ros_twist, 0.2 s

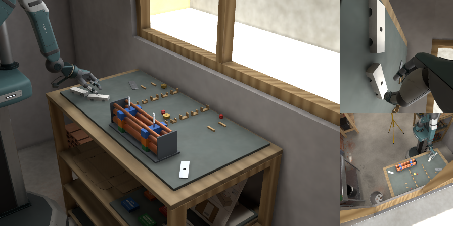R 94 501 61, 52 46 -72, -66 75 0, 20, tips 15 23 124, 15 71 125, 6 44 74. Base. Camera 1658 -254 853, -71 53 -47, 60 80 -1

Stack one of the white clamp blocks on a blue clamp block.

twist: {linear: {x: -0.002, y: 0.001, z: -0.001}, angular: {x: 0.00, y: 0.00, z: 0.00}}
gripper: {position: 0.028}
thumb: {thumb_x: 0.000, thumb_y: 0.000, thumb_z: 0.000}
index: {index_x: 0.000, index_y: 0.000, index_z: 0.000}
middle: {middle_x: 0.000, middle_y: 0.000, middle_z: 0.000}
cmd_vel: {linear: {x: 0.000, y: 0.000}, angular: {z: 0.00}}
